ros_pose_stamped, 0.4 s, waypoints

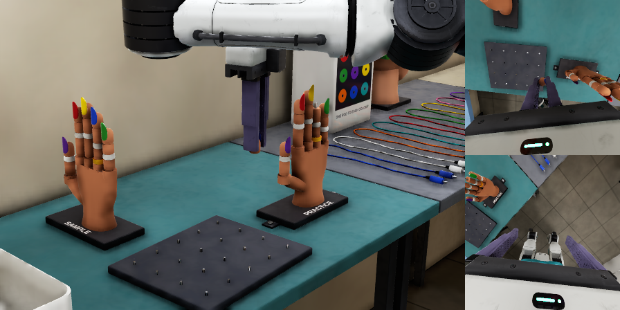R 370 45 348, 0 0 -100, -1 -100 0, 128. L 349 448 175, -1 1 -100, 93 -38 -1, 18. Camera -824 390 553, 94 8 -32, 8 -100 0
right_pose: {position: {x: 0.3702, y: 0.0447, z: 0.3481}, orientation: {x: -1.000, y: 0.004, z: -0.001, w: 0.000}}
right_gripper: {position: 0.1280}
left_pose: {position: {x: 0.3486, y: 0.4483, z: 0.1753}, orientation: {x: -0.830, y: -0.558, z: 0.001, w: 0.004}}
left_gripper: {position: 0.0181}

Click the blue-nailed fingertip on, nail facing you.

right_pose: {position: {x: 0.3702, y: 0.0450, z: 0.3481}, orientation: {x: -1.000, y: 0.004, z: -0.001, w: 0.001}}
left_pose: {position: {x: 0.3778, y: 0.4284, z: 0.2072}, orientation: {x: -0.957, y: -0.291, z: -0.001, w: -0.003}}
left_gripper: {position: 0.0000}
